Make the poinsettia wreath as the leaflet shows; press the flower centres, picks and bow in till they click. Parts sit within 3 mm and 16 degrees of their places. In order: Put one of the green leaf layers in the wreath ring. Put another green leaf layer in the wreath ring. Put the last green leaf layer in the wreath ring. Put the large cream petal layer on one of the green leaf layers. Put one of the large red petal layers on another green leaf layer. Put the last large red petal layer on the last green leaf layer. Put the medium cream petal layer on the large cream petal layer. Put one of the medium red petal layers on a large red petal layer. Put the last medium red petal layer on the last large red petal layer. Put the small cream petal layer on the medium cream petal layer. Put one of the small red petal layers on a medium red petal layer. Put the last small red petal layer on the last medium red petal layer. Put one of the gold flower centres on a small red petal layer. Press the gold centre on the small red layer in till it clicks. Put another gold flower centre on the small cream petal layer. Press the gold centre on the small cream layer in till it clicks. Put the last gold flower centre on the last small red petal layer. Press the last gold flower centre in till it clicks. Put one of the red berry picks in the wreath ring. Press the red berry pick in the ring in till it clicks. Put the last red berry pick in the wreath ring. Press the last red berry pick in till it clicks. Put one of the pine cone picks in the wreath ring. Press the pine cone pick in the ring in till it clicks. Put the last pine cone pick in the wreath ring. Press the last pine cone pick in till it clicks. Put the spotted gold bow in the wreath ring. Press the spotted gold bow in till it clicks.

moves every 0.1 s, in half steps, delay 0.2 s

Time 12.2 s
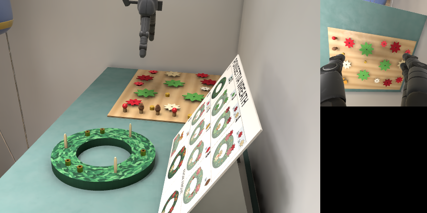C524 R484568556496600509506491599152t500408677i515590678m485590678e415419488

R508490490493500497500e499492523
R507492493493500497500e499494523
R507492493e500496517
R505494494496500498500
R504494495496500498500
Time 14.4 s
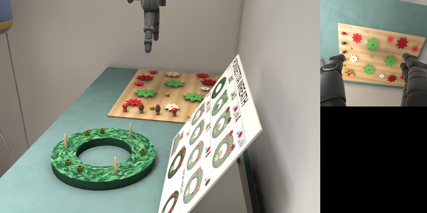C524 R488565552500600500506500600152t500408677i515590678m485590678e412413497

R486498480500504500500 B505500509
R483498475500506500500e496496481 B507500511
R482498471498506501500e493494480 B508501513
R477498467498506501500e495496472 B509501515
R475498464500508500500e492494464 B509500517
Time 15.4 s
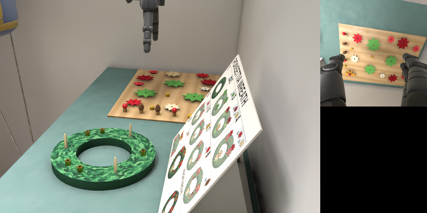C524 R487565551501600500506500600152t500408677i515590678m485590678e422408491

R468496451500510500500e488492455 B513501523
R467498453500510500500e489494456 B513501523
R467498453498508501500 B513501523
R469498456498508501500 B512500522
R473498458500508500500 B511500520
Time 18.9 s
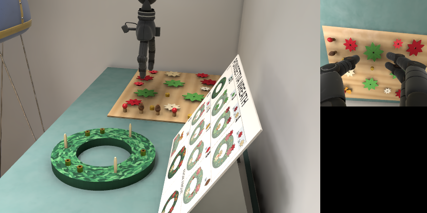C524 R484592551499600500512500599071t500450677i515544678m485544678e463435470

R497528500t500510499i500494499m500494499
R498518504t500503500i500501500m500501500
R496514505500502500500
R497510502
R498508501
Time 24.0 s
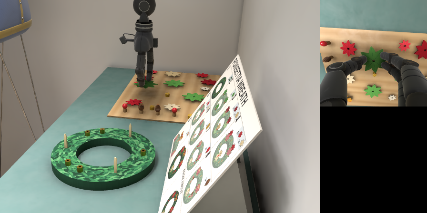C524 R482598548500600500515500599037t500470676i515527677m485533678e465446464

R459470411498504501500e457478411
R458484405498504501500t500504499e454486410
R458492405498504501500t500505499e450494405
R457494403498504501500t500504499e446498406
R455496402498504501500t500503499i500501500m500495499e442500407
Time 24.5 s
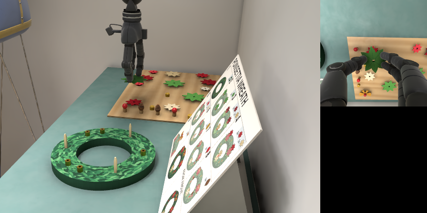C524 R473588526501600500519500598037t500470676i515527677m485533678e453437442

R457498403498504501500i500500499e438500412
R456498406498504501500e432504411
R456498406498504501500i500501500m500496499e427508410
R457496403498504501500i500500501m500495499e420510410
R457498403498504501500t500504499i500499501e413512412
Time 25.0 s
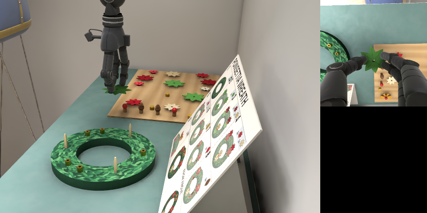C524 R461588499500600500523500597037t500470676i515527677m485533678e435436417

R458498405498504501500t500505499i500498500m500494499e409516415
R458496405498504501500e402520417
R458496405497504500500e398522420
R457500408497504500500m500493498e392530422
R459502414498504501500e391554425
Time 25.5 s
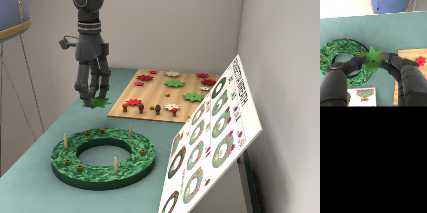C524 R449588471500600501526499596037t500470676i515527677m485533678e409439392

R465502422498504501500e389574426
R471504430497504500500e396586436
R476508446e422580455
R485510464e448562471
R493510483e471544484
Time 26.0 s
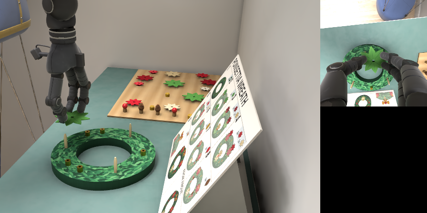C524 R439589448501600501530499595037t500470676i515527677m485533678e378455372

R496510498t500504499m500495499e490530492
R498506501e494522495
R500502503e495520496
R497502502498502501500t500503499i500501500e493522493
Re494520495
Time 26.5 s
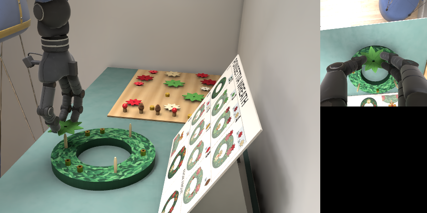C524 R437592443500600500530500595037t500470676i515527677m485533678e371466368

hold
Rt500501499i500502500m500497499
hold
hold
Rt500502499
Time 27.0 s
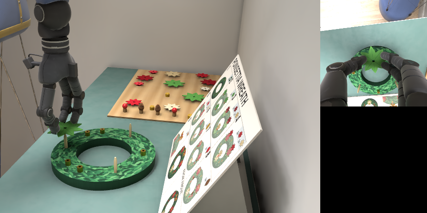C524 R437593443500600499531501595038t500470676i515528677m485532678e371469368

Rt500503499i500499500m500496499
Rt500504499i500498500
R500498503t500505499m500495499
Rt500506499i500498500m500494499
R500496503i500498500
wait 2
R498498504
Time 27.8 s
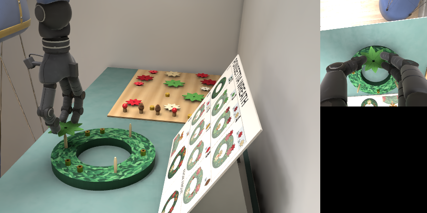C524 R437593443500600499531501595037t500470676i515527677m485533678e372469368

Re488518494
hold
hold
hold
hold
R497498500
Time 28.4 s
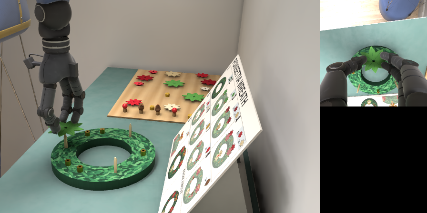C524 R437593443500600500531500595037t500470676i515527677m485533678e371471367

R495502496502504499500
R495504496
R496506501
R500506503
R500506503
R500508503
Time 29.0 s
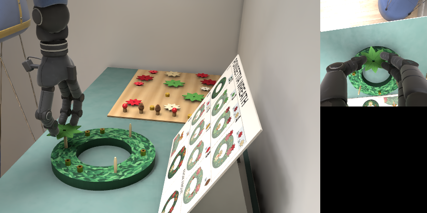C524 R436595442500600500533500595037t500470676i515527677m485533678e369472367

R497508502
R497508502e493516497
R498506501e489522495
R498506501e493516497
R498508501e497510500
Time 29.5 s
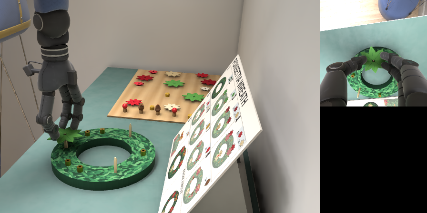C524 R436597442500600500533500595037t500470676i515527677m485533678e370473367

R500508503e496510498
R498508504499502498500
R498508501
R498508501500500500500
R498506501
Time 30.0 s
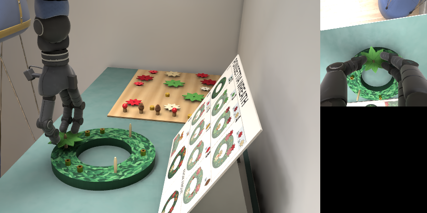C524 R436600442501600500533500594037t500470676i515527677m485533678e370476367

R498508501
R497508502t500504499i500499500m500494499
R497508502t500505499
R500508503i500499499
R500506503m500493498
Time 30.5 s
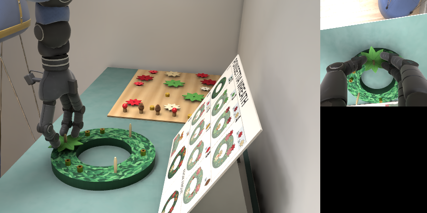C524 R436603442500600500533500594037t500470676i515527677m485533678e371477367

R498504501
R498504501t500503499i500501500m500495499
hold
R498502501i500499500
R498498501t500502499i500500501
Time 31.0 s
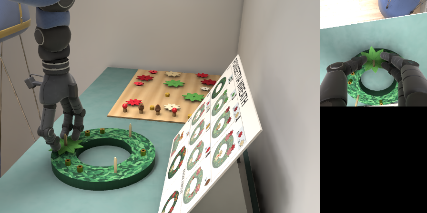C524 R436605442500600500533500594037t500471676i515527677m485533678e371478367

hold
Rm500495499
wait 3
Rt500501500i500502500m500497499
Rt500494500i500507500m500502499
Rt500487501i500513501m500508500
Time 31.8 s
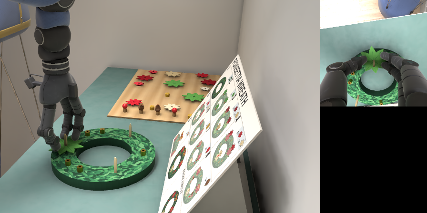C524 R436605442500600500533500594037t500471676i515527678m485533678e371478367

R498496504t500485501i500514500m500509500
R498496504i500510500m500508500
Rm500504500
Rt500499500
hold
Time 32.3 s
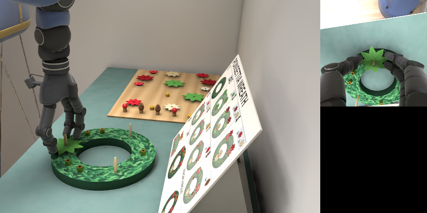C524 R436605442500600500533500594062t500457677i515541678m485541678e371478367

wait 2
R498488501
R498476501
R499464506
R501454509
R509454520498498501500
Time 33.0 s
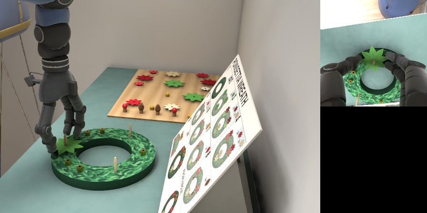C524 R436603442500600500533500594065t500456677i515543678m485543678e370477367

R518464539498496501500
R531476561500496500500e573472527
R542488581500496500500e597470537
R546494590500494500500e609478548
R547496594500494500500e607484552
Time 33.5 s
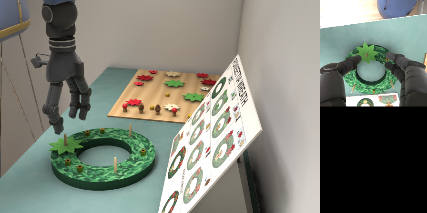C524 R441593450500600500531500595065t500456677i515543678m485543678e380472370

R548496596502494499500e606486560
R548498596502494499500e600488562
R548496596502494499500e594492568
R548498596502494499500e589496572
R550496595502494499500
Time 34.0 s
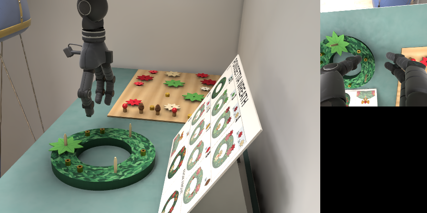C524 R455593475500600499526501597065t500456677i515543678m485543678e412465386

R548496596502494499500
R548498596500494500500e576500574
R549498598500494500500e575496582
R549496598502494499500e565500579
R548496596502494499500e559506576
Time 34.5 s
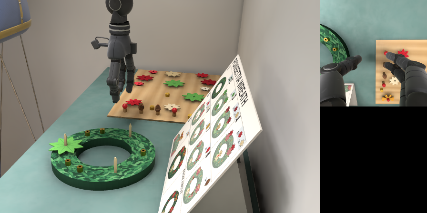C524 R469593501500600499520501598065t500456677i515543678m485543678e438464409

R547498594502494499500e556506583
R548498596502494499500
R549496598502494499500
R548496596500494497500e544506584
R548498596500494497500e542504591
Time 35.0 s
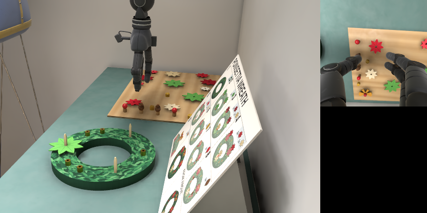C524 R483593527500600500515500599065t500456677i515543678m485543678e456464433

R551498596500494497500e538506588
R548498593500494500500e534510591
R548500596500494500500e532514590
R548504596500494497500e527514591
R547506594500494497500e523514592
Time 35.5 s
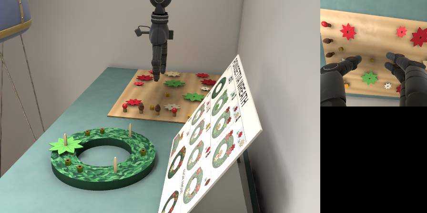C524 R497593553499600499509501600065t500456677i515543678m485543678e468465459

R544510587500494497500e519520587
R536518572e515524573
R525524553502496499500e510524556
R515526531
R508522514500498497500
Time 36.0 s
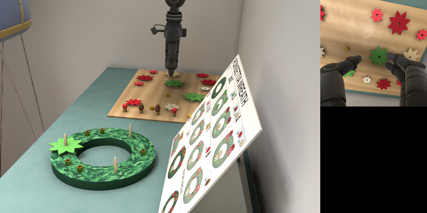C524 R510596577500600499504501600065t500456677i515543678m485543678e474469484

R501516504
R497510502
R496506501
hold
R498500501
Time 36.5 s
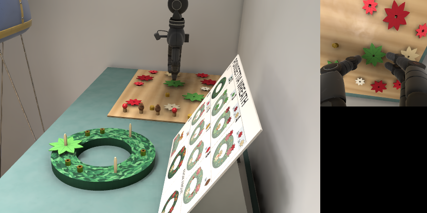C524 R513602581500600500502500600065t500456677i515543678m485543678e475473489

hold
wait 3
R498500504
hold
R498498501
hold
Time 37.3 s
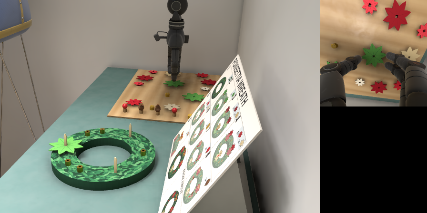C524 R513603581500600500502500600065t500456677i515543678m485543678e475473489

hold
R497512502
R494526502
R494530502
R498522501
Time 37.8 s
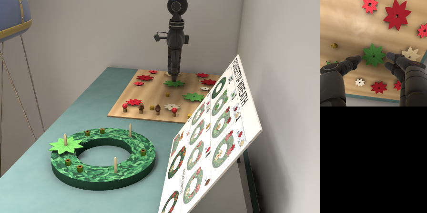C524 R513604581500600500502500600065t500456677i515543678m485543678e475474489

R498514501
R498506501
hold
hold
Rt500504500i500496500m500496500
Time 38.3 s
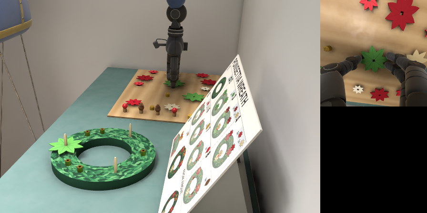C524 R512610581500600500502500600065t500456677i515543678m485543678e476478489

Rt500512500i500488500m500488500
Rt500512500m500488500
Rt500512500i500488500m500488500
Rt500501500i500501500m500499500
R497502502t500505499i500497500m500496499
Rt500508498i500495499m500493499
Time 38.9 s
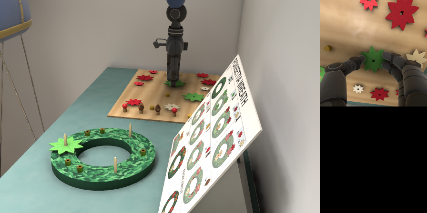C524 R512609581500600500502500600043t500467677i515531678m485533678e476478489

Rm500493499
Rt500509498i500495499m500492499
hold
hold
R498498501
R498492501
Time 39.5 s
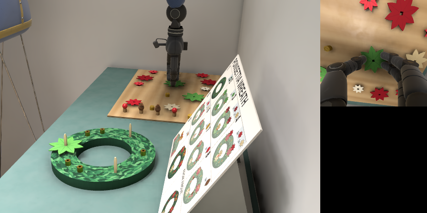C524 R512609581500600500502500600038t500469677i515527677m485532678e476478489

R498478501500502500500
R497462500e498480494
R493446490500502500500e496466483
R489436478500504500500t500505499i500499500m500493499e493460469
R486436456500506500500e489460454
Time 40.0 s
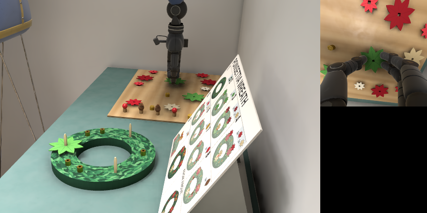C524 R512605580500600500503500600036t500470676i515526677m485532679e475475488

R481444438498506501500t500506498i500498499m500492498
R476456421500506503500t500507498
R473470409500506503500i500497499
R471484403500506500500e473488406
R470492401498506501500e469490404
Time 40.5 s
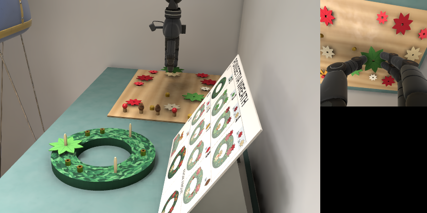C524 R508590566501600500508500600036t500470676i515526677m485532679e471464472

R469496400498506501500e467496408
R470496401498506501500e464498410
R469496400500506503500e458498405
R468498403500506503500e456502409
R469500400498506501500e452502411
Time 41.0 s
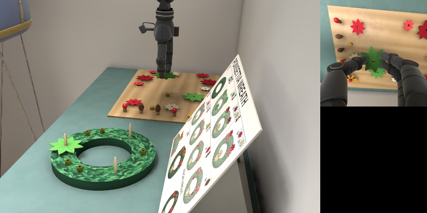C524 R500588538501600500514500599036t500470676i515526677m485532679e462461445

R470498401498506501500e448502412
R470496401498506501500e443502413
R470498401498508501500e440502415
R470498401498508501500e436502416
R470498401498506501500e434502424
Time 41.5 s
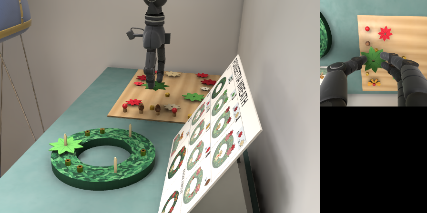C524 R491588510500600500520499598036t500470676i515526677m485532679e447461421

R469498400498506501500
R471498403500506500500
R471498403499506498500e424510431
R469502404497506500500e427508439
R473504416498506501500e433510447
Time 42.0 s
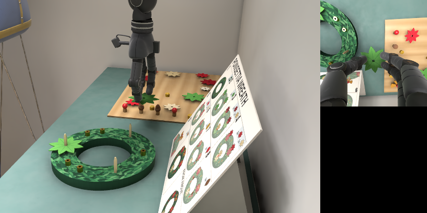C524 R483588482500600501526499597036t500470676i515526677m485532679e427462398

R480504433498504501500
R487508453498502501500
R490510472498502501500
R494510487
R499508498
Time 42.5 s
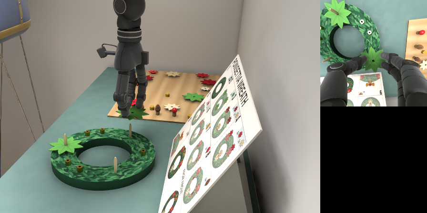C524 R477590461500600501530499595036t500470676i515526677m485532679e411464386

R500506503
hold
R497500502
hold
hold
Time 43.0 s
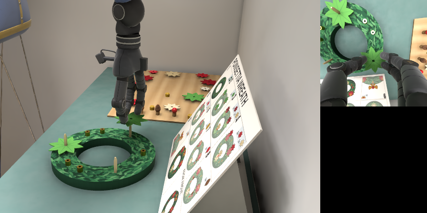C524 R476593459500600500531500595036t500470676i515526677m485532679e410466385

hold
R497498502500502500500
R497500502499504498500
R497504502499504498500
R497506502500502500500
R498508504
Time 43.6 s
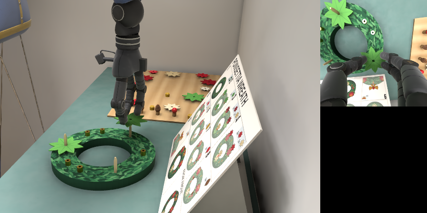C524 R476593459500600500532500595036t500470676i515526677m485532679e410466385

R500508503
R498508501
R497508502
R497508502
R500508503
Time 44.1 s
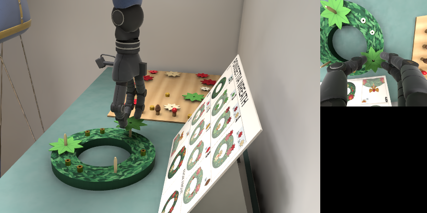C524 R476596459500600500533500594036t500470676i515526677m485532679e411468385

R500508503e503502500
R498508504
R497508502
R498508501
R498508501
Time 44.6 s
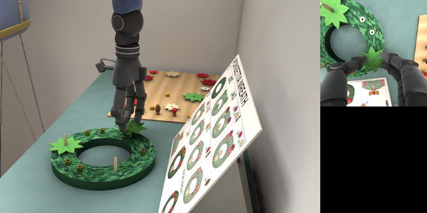C524 R476599460500600500533500594036t500470676i515526677m485532679e412469386

R497508502
R497508502
R500506503
R500508503
R498508501
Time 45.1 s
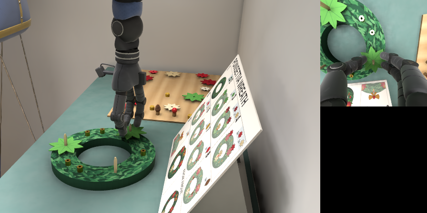C524 R476602459500600500533500595036t500470676i515526677m485532679e412470386

R498506501
R498504501
hold
R498502504
R498504504
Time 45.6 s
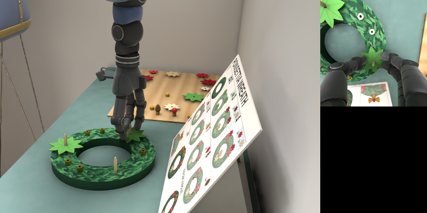C524 R476605459500600500533500594036t500470676i515526677m485532679e413472386

R498498501
hold
hold
hold
hold
hold
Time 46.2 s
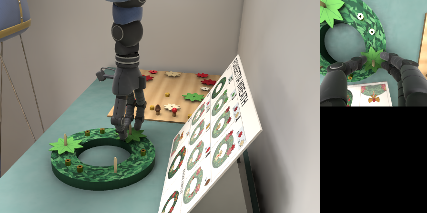C524 R476605459500600500533500595036t500470676i515526677m485532678e413472386

hold
Rt500502499i500502500m500496499
Rt500493500i500511501m500505500
R497496502t500486500i500516501m500510500
Rt500485501i500514501m500512500
Rt500490500
R500498503t500496500m500504500
Rt500499500m500501500
Ri500501500
